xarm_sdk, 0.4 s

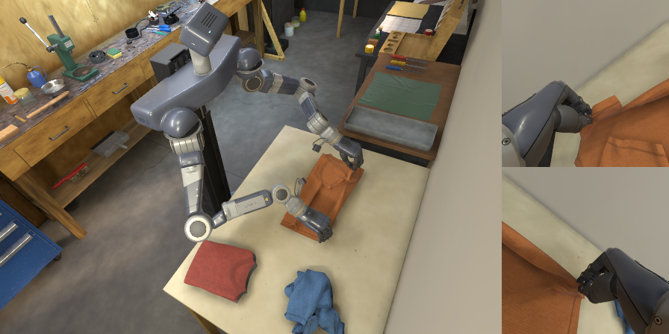R 584 -149 841, 30 0 -95, 95 0 30, 0, tips 13 38 124, 22 49 125, 4 51 125, -12 47 121, -28 49 109. L 580 154 893, 29 1 -96, -96 -1 -29, 0, tips 14 -40 125, 21 -52 126, 3 -50 125, -13 -47 122, -28 -48 109. Base. Camera 724 -708 1859, -41 53 -75, 85 51 -10
right.set_servo_cartesian([584.1, -149.0, 840.7, 162.6, -0.1, 89.9])
right.set_gripper_position(0)
right.move_thumb(13.0, 38.0, 124.2)
right.move_index(21.5, 49.2, 125.3)
right.move_middle(3.6, 50.6, 125.4)
right.move_ring(-12.4, 46.7, 121.4)
right.move_little(-27.6, 49.0, 109.3)
left.set_servo_cartesian([580.0, 154.1, 893.4, -163.0, 0.2, -89.6])
left.set_gripper_position(0)
left.move_thumb(13.5, -40.3, 124.9)
left.move_index(21.2, -52.3, 126.3)
left.move_middle(3.2, -50.5, 125.4)
left.move_ring(-12.6, -46.8, 121.8)
left.move_little(-27.9, -48.4, 109.3)
base.move(0.0, 0.0, 0.0)

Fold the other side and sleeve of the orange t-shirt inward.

right.set_servo_cartesian([574.1, -149.3, 840.0, 158.6, 0.1, 90.0])
right.move_thumb(20.7, 77.6, 102.1)
right.move_index(18.5, 26.3, 113.5)
right.move_middle(5.0, 39.5, 119.3)
right.move_ring(-12.4, 46.9, 121.1)
right.move_little(-27.5, 49.2, 109.3)
left.set_servo_cartesian([540.7, 154.0, 884.6, -158.5, 0.1, -89.4])
left.move_thumb(21.1, -81.6, 100.5)
left.move_index(18.7, -27.1, 113.9)
left.move_middle(4.9, -39.4, 119.2)
left.move_ring(-12.6, -47.5, 121.7)
left.move_little(-27.8, -49.2, 109.3)
